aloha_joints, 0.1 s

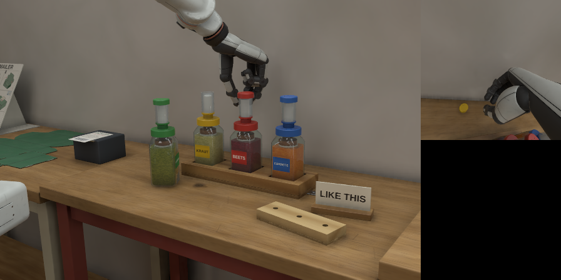R joints 35 29 87 -11 23 13, 695 -420 190, 18 2 -98, 68 -73 11, 11, tips 22 51 176, 33 83 177, 9 83 177, -14 57 92, -30 56 83. Torso joints 517. Base. Camera -568 -695 393, 93 27 -24, 27 -96 -3
[0.615, 0.508, 1.524, -0.185, 0.398, 0.218, 0.08, 0.022, 0.051, 0.176, 0.033, 0.083, 0.177, 0.009, 0.083, 0.177, -0.014, 0.057, 0.092, -0.030, 0.056, 0.083, 0.517, 0.000, 0.000, 0.000]

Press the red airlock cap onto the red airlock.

[0.664, 0.485, 1.524, 0.117, 0.435, -0.209, 0.11, 0.022, 0.048, 0.177, 0.034, 0.085, 0.178, 0.009, 0.084, 0.177, -0.014, 0.057, 0.094, -0.030, 0.055, 0.085, 0.517, 0.000, 0.000, 0.000]
